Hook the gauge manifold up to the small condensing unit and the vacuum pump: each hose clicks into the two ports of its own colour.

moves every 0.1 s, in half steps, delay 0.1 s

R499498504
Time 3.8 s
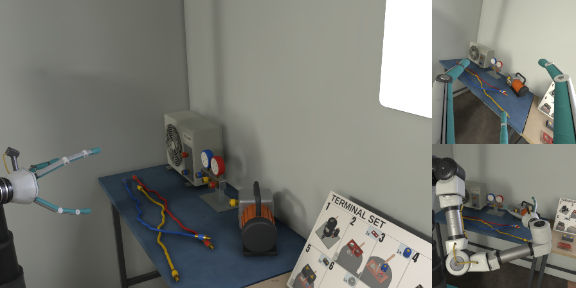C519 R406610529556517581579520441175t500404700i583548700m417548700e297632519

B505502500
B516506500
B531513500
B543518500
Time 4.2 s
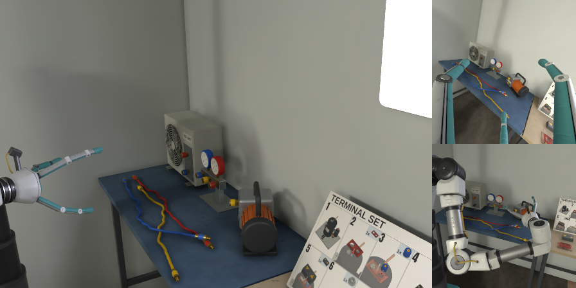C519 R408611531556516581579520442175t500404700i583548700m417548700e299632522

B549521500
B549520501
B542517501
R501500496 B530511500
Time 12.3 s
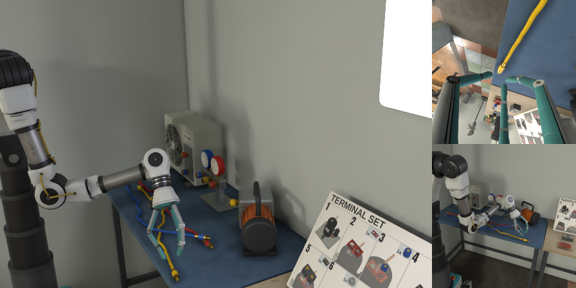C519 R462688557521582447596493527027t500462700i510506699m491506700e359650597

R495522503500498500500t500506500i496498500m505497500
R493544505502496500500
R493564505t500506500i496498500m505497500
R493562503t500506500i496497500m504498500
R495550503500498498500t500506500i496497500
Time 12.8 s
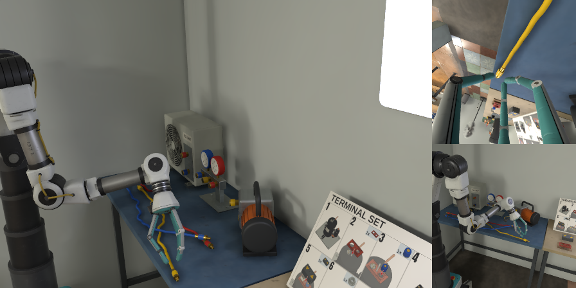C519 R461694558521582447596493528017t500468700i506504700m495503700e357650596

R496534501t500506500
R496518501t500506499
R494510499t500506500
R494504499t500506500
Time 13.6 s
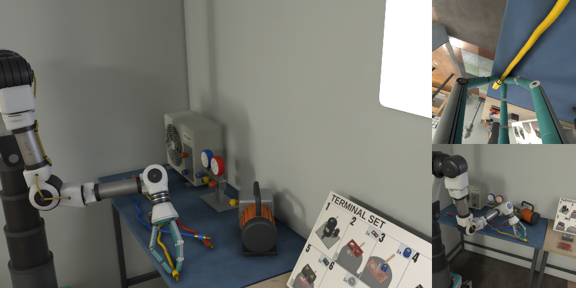C519 R460702558522582448595493529007t500480700i505502700m495502701e354650596

Rt500533485i457476472m543476471
Rt500532486
Rt500525490i465481480m535481479
Rt500521492i469482482m531483482
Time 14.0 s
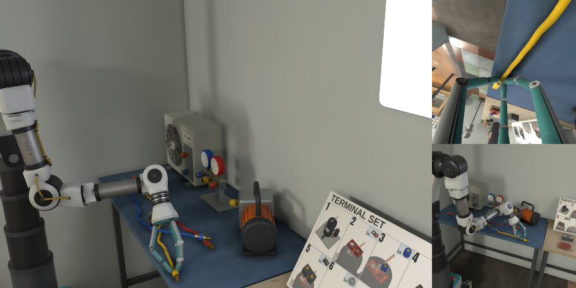C519 R460702558522582448595493529003t500483698i504502699m497501700e354650596

hold
R498492502
R498480502i468482483
R497462507500494500500
R497444514500486500500
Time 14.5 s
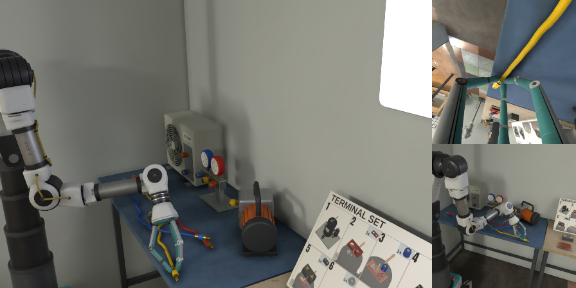C519 R460701558522582448595493529004t500482698i504502699m497501700e354650596

R498430534502472500500
R501418561502456502500t500524492i467481481m534482481
R503418588504442503500t500527489i463479477m537480477
R505424611504434503500t500530488i459477474m541478474
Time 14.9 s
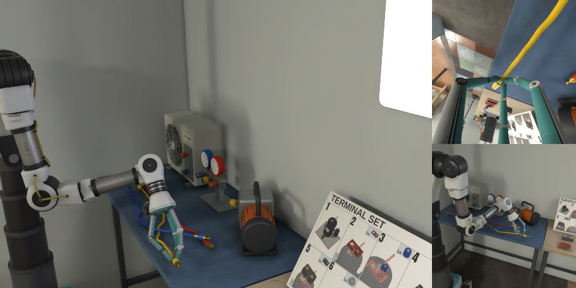C519 R461690564530583453589493545004t500482698i504501699m497501700e351651594

R505438623504430503500t500532487i458476473m542477472
R508448630504428503500
R509458632503428505500
R511466634503428505500
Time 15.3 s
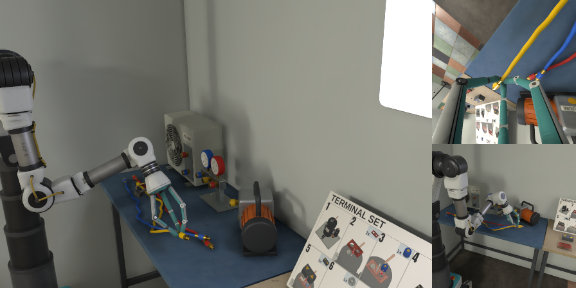C519 R463681582543584467569493572004t500482698i504501699m497500700e348651593

R516476638503428505500
R523484637504428503500
R532494630502430502500
R544500622501432504500
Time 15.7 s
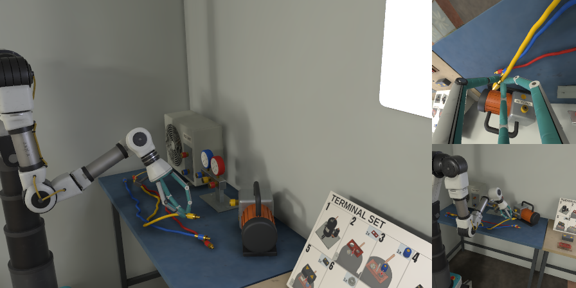C519 R467677605550586487535494593004t500482698i504501699m497500700e351651590

R552504602501440504500
R557504572502454502500
R553504541502470502500
R547502519502482500500
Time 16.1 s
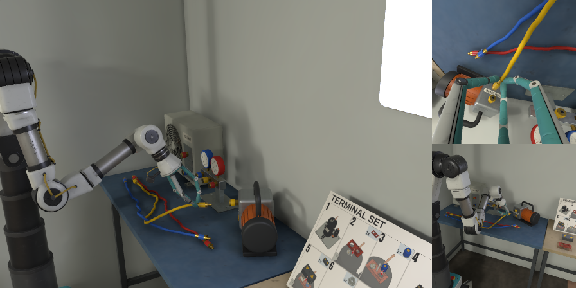C519 R475678624550587504502494600004t500482698i504501699m497500700e361649588

R539500508t500525491i465481480m535481480
R528498503t500522492i469483482m531483482
R518498501
R510496502
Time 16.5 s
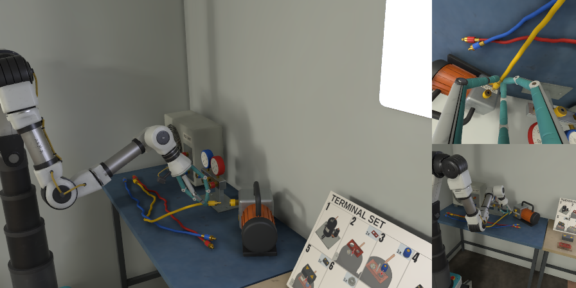C519 R482679626549587509494493600004t500482698i504501699m497500700e368647587

hold
R500496500
hold
hold
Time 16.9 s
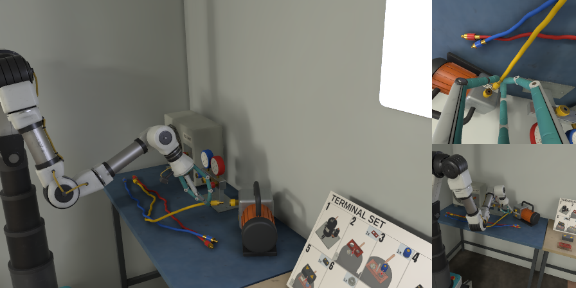C519 R484678627549587509494493600004t500482698i504501699m497500700e369647588

R500496500
R504496499
R509496498
R511496496
R513494496
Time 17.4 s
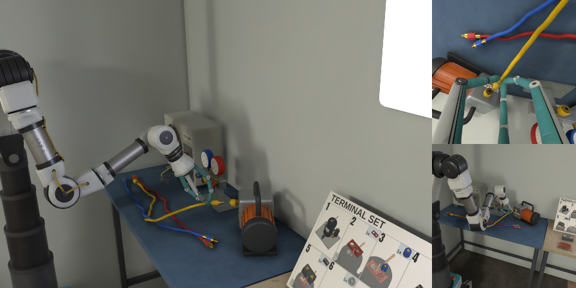C519 R485678626549587509494493600004t500482698i504501699m497500700e370646588

R511492496
R511492496
R511494498
R512498500
